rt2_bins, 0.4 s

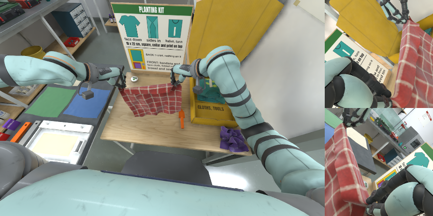R 436 1 1093, 13 20 -97, 54 81 24, 0, tips 13 33 105, 19 42 105, 3 43 105. L 396 215 1094, 18 -16 -97, -74 63 -24, 0, tips 12 -32 105, 18 -42 105, 4 -41 105. Base. Head 7 55. Camera 89 11 1441, 52 6 -85, 12 -99 0

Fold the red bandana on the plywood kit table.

0 128 128 128 128 128 128 255 128 128 128 128 128 128 128 128 128 128 128 128 128 128 128 255 128 128 128 128 128 128 128 128 128 128 128 128 128 128
